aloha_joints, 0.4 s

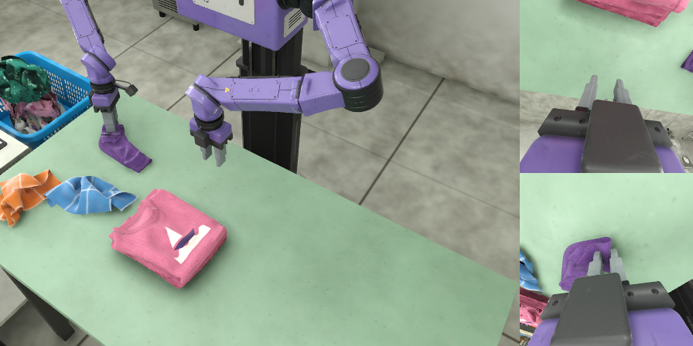R joints 79 68 58 120 -112 -55 141, 386 -255 818, 18 11 -98, -84 -49 -21, 17. L joints 81 50 77 121 -78 -91 101, 391 145 922, 0 0 -100, 0 -100 0, 32. Torso joints 842. Base. Camera 1020 705 1835, -54 -36 -76, -55 84 0
[1.406, 0.867, 1.352, 2.115, -1.369, -1.595, 1.769, 0.34, 1.372, 1.185, 1.019, 2.091, -1.955, -0.955, 2.460, 0.18, 0.842, 0.000, 0.000, 0.000]

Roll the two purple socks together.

[1.406, 0.865, 1.353, 2.111, -1.367, -1.595, 1.767, 0.34, 1.369, 1.159, 1.021, 2.068, -1.949, -0.949, 2.462, 0.13, 0.841, 0.000, 0.000, 0.000]
